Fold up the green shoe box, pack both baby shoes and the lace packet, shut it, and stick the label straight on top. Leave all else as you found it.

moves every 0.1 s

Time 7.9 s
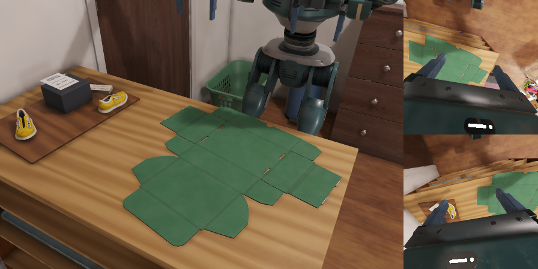C537 R498590533500600499588500452110e480529606 L581590487500600499588500452110e655547480

hold
R501501499495512493496 L500504497499500501500
R501502499491524485493 L498507495498501501500
R501501499489530481500 L497509494498501501500
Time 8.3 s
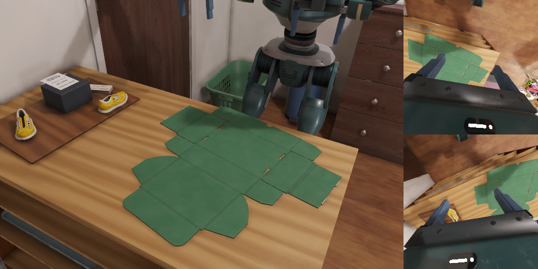C537 R498590532512599489575484435103e478533610 L581591485499600498587500451110e656548480

R501500498489531480496 L498509494498501502500
R500498497490530479500 L499510493498501502500
R499497496491530478497 L499509493498501502500
R498495495492528477500 L498509493498501502500
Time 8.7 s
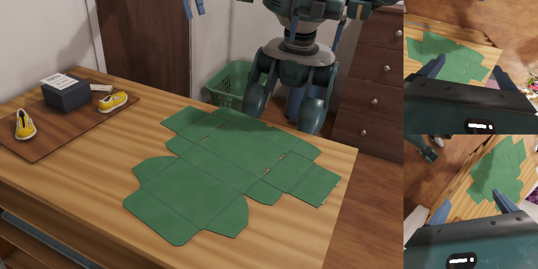C537 R498590531531589466532457416096e474544623 L580595482496600495587501450110e657550479

R497494494492528476496 L498509493498501502500
R495493494493527475500 L498509493498501502500
R494492494494526474497 L498508493498501502500
R493491494494525473500 L498509493498501502500
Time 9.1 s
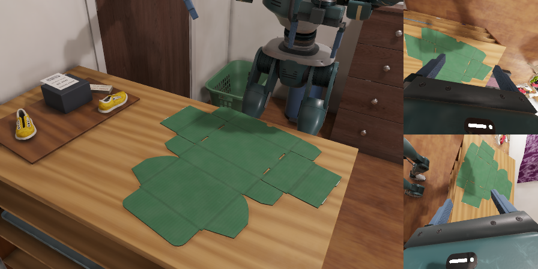C537 R496586529543570443481445419089e472558633 L579599479493599492586502449110e658552479

R491490494495524472496 L498509493497501501500
R489490494496523471500 L498509494497501501500
R488490494496521470496 L498509493498501502497
R487490494496520469500 L498509493498501502500
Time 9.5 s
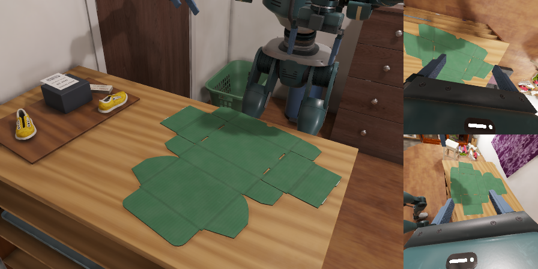C537 R491582526546546424436458436081e472575640 L578603476491599489585502447107e658554478

R486490494497519468497 L498508493498501502500
R484491494498518466500e507528508 L498509494498501502500
R483492495498516466496e508523509 L498509493498501502500
R482493495498514466500 L498509493498501502500
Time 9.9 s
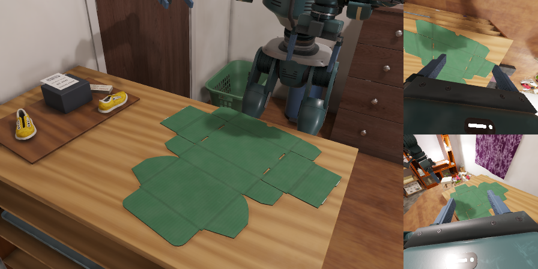C537 R485579525543523413412489454074e475588643 L577606474488598487584503446107e659556478

R481494495499513465497 L498508493498501502500
R480496495500511464500 L498509493498501502500
R480497494500510464496 L498509493497501502500
R481499494500508464500 L498509493497501502500
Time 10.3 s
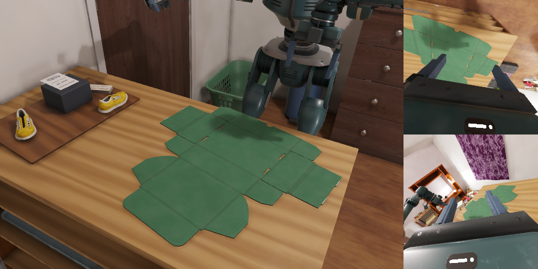C537 R476576522533499406414541469067e477594645 L576610471485597483583503445107e660558478

R481502493501507464496 L498509494498501502500
R481504492502506463500 L499509493498501501500
R483505492502504465500 L498508494498501501500
R489504495501502478500 L499505496
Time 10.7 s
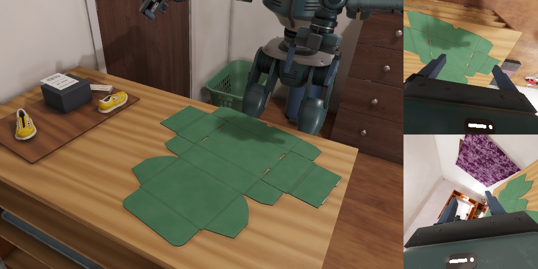C537 R470578520524487404439575475063e478598643 L576613468483597481582503443107e661560477

R496502498500501492500
hold
hold
R494504496502501485497e498497499 L499503497499501501497
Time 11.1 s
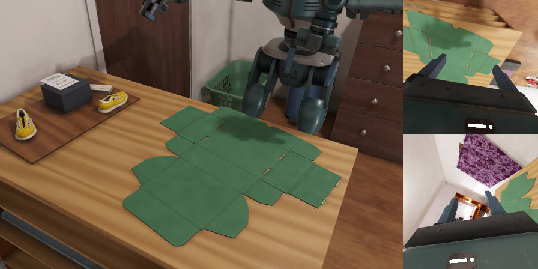C537 R469578519522485404445580475063e478599643 L576614468483597481582503443107e661561477

R488509491503501470493 L498507494498501502500
R487513488505500463500 L498509493498501502500
R489514486505500463496 L498509493498501502500e501502500
R491516485506499464500 L498508493498501502500e501502500
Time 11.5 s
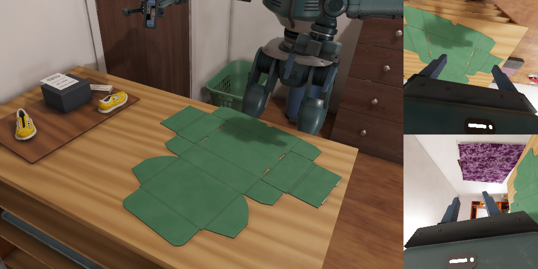C537 R463583514513481403494598480052e477600640 L575618465480595478581504442104e661562477

R494519483507498463496 L498508493498501502500e502503500
R497521481509498464500 L498509493498501502500
R501523480510498464496 L498509493498501502500
R505525478511497464500 L498509493498501502500
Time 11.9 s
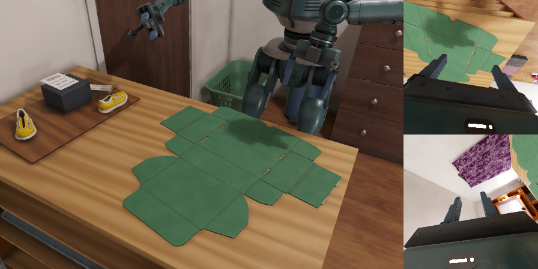C537 R462592506508487401546588492044e474599635 L574621462476594476580505440104e662564477

R510526477512497465495 L498509493498501502500
R515527476513497466500 L498508493497501502500
R519529475515498466495 L499509494497501502500
R524530475517498467500 L498508494
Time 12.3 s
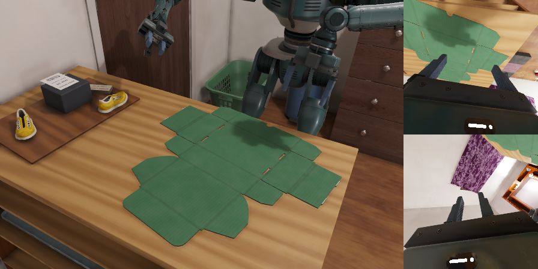C537 R469603495509501400583556508034e470597626 L573625460474593473579505439104e663566477

R528529476518498470495 L498508494498501501500
R531528478518500473500 L498507494498501502500
R533527481518502476500 L499508495
R537527483519503477494 L499507494498501502497
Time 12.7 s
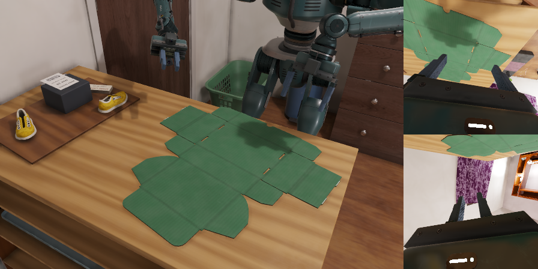C537 R482614486513521403597517517025e466589614 L573628457472591471578505438103e663568477

R541528484523505477500e496473460 L498507494498501502500
R547530487526508479494e499474455 L498508494498501502500
R550530492528511482500e503482454 L498509493498501502500
R550530499529515485494e507489453 L498509493498501502500
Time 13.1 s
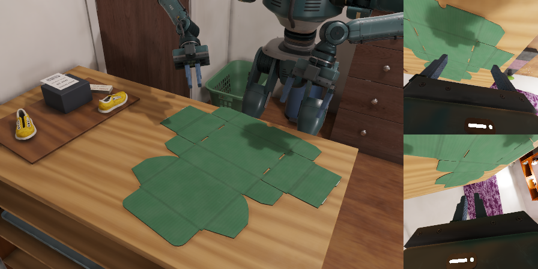C537 R501627480512550415598482504013e465581597 L572631455468590469577505436101e663570477

R546527506529520490500e511494451 L498508493498501502500
R540523512528524495497e516496448 L499509493498501501500
R532519518526527500500e519497449 L499509493498501502500
R523514522523529505494e523493449 L498508493497501502500
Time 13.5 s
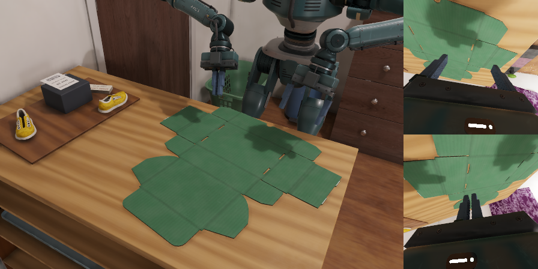C537 R517636486491579439591482462002e471578576 L571635452466588467576505435101e663572477

R514509526520530509500 L498508494497501502500e500502500
R508505524517527510500 L498507495e498501499
R503502515510516507500e516499477 L498503497499500501500
Re505503493 L500503499
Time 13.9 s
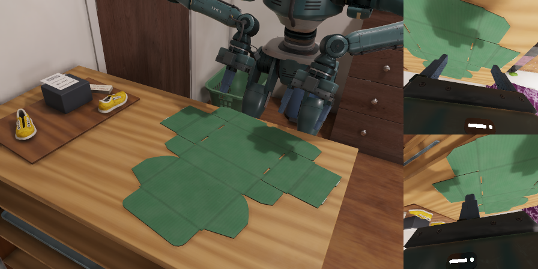C537 R520638493467586462576500435000e480575560 L570638450464587465575505435101e663574476

R498501501501501500500
hold
hold
R485511487499500500500 L488511484500500501500e486501496
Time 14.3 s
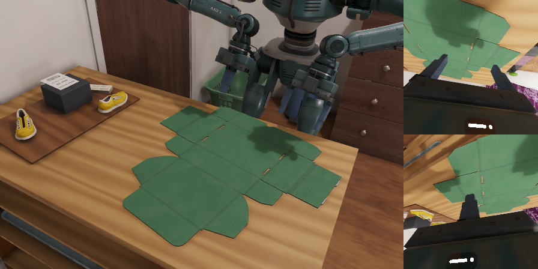C537 R520638493467587462576500435000e480576560 L570637450464586465575505435101e664575477

R471522475499500501500 L476523469
R462529469499500501500 L469530462499500501500
R464527468 L470530463
R464526469498499501500 L471528463498500501500
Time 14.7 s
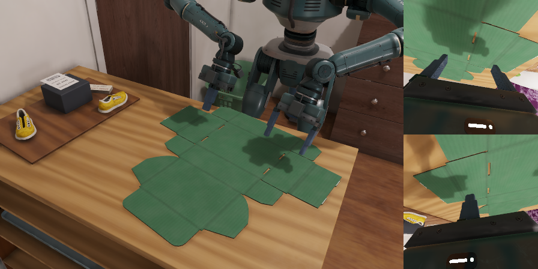C537 R505649480466586461575500434000e480581560 L558649434463586464575505435101e650579474

R466526471e506512494 L472528464
R475523479 L479525475499500501500
R487519488499500501500 L488521486
R496516495 L495517494
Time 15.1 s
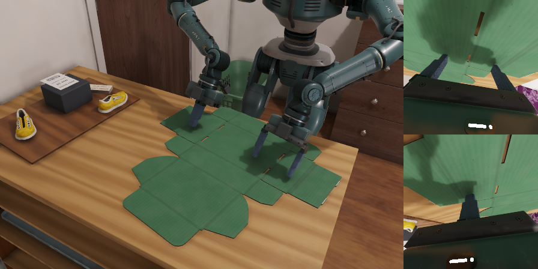C537 R496658473465585460576501435000e482586558 L550659425462585463575505434101e637587475

R498515498 L497515496
R499509498 L498510499
hold
hold
